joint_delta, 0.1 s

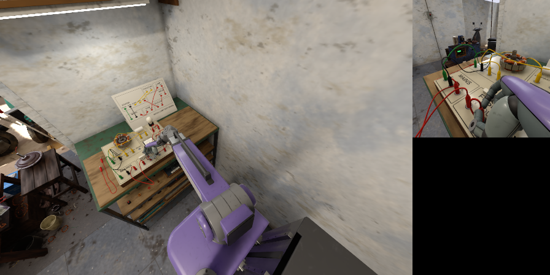R joints 11 77 56 53 -74 -41, 593 77 928, -30 54 -79, 87 49 0, 0, tips 22 36 105, 20 55 102, 7 32 70, -8 28 64, -17 31 56. Torso joints 697. Base. Head -42 50. Camera 12 119 1673, 48 -43 -76, -67 -74 0

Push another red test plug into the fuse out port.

R500494501500503495500t498520486i504484489m500500500r500500499l500500501 B500500500
